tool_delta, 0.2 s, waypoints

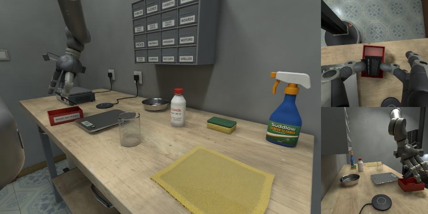R -442 150 708, -30 92 -24, -63 0 77, 35, tips 0 -34 158, 30 94 177, 0 24 161, -30 93 177. Camera 1147, 0 29 96, 100 1 0

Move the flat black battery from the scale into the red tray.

R492500520500499499485t500505498i500500500m500491496r500501500
